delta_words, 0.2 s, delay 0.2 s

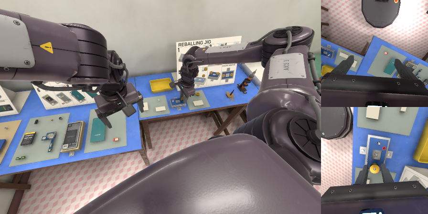R 141 611 484, 0 100 0, -42 0 91, 33. L -122 385 225, 0 100 0, -85 0 -52, 110. Camera 663, 0 82 57, 100 0 0

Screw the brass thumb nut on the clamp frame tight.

R right 0 cw 11 close 17 L right 0 tipaway 0
